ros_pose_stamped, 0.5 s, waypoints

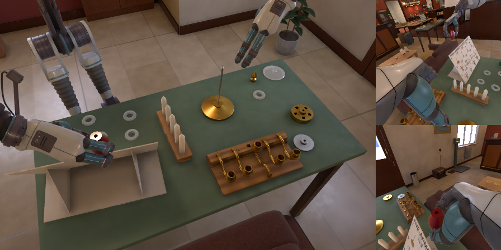R 758 -102 374, -20 54 -82, 93 36 1, 42, tips 21 25 153, 33 87 155, 8 87 154. L 690 431 403, -28 -20 -94, -57 82 0, 119, tips 22 14 152, 30 -130 154, 6 -130 154. Base. Camera 1199 -131 941, -51 34 -79, 55 83 0
right_pose: {position: {x: 0.7584, y: -0.1020, z: 0.3744}, orientation: {x: -0.538, y: -0.787, z: -0.174, w: 0.246}}
right_gripper: {position: 0.0417}
right_thumb: {thumb_x: 0.0215, thumb_y: 0.0250, thumb_z: 0.1532}
right_index: {index_x: 0.0333, index_y: 0.0871, index_z: 0.1547}
right_middle: {middle_x: 0.0083, middle_y: 0.0870, middle_z: 0.1544}
left_pose: {position: {x: 0.6901, y: 0.4308, z: 0.4028}, orientation: {x: 0.293, y: -0.940, z: 0.053, w: 0.164}}
left_gripper: {position: 0.1190}
left_thumb: {thumb_x: 0.0215, thumb_y: 0.0136, thumb_z: 0.1519}
left_index: {index_x: 0.0299, index_y: -0.1296, index_z: 0.1536}
left_middle: {middle_x: 0.0058, middle_y: -0.1301, middle_z: 0.1545}
base: {forward: 0.0000, left: 0.0000, turn_left: 0.000}

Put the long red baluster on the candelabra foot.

right_pose: {position: {x: 0.7584, y: -0.1019, z: 0.3749}, orientation: {x: -0.538, y: -0.787, z: -0.174, w: 0.246}}
right_gripper: {position: 0.0271}
right_thumb: {thumb_x: 0.0236, thumb_y: 0.0489, thumb_z: 0.1476}
right_index: {index_x: 0.0328, index_y: 0.0755, index_z: 0.1524}
right_middle: {middle_x: 0.0080, middle_y: 0.0759, middle_z: 0.1509}
left_pose: {position: {x: 0.6901, y: 0.4310, z: 0.4026}, orientation: {x: 0.293, y: -0.940, z: 0.053, w: 0.164}}
base: {forward: -0.0004, left: 0.0777, turn_left: -0.042}
